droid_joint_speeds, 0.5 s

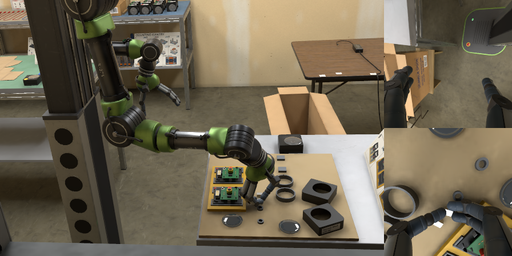R joints 14 1 94 33 -71 123, 514 -272 946, 0 0 -100, -78 -63 0, 5, tips 0 -12 129, 12 7 130, -12 13 131. L joints 0 -57 145 0 -108 0, 136 220 1031, 34 0 -94, -94 0 -34, 126, tips 0 75 145, 12 -74 147, -12 -74 147. Torso joints 811. Base. Camera 489 -1397 1762, -13 88 -45, 99 11 -6

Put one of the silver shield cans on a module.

[-0.01, 0.13, -0.16, 0.15, -0.30, -0.48, 0.99, 0.000, 0.000, 0.000, 0.000, 0.000, 0.000, 0.000, 0.000, 0.000, 0.00, 0.00, 0.00, 0.00, 0.00, -0.01, 0.00, 0.000, 0.000, 0.000, 0.000, 0.000, 0.000, 0.000, 0.000, 0.000, 0.000, 0.000, 0.000, 0.000]
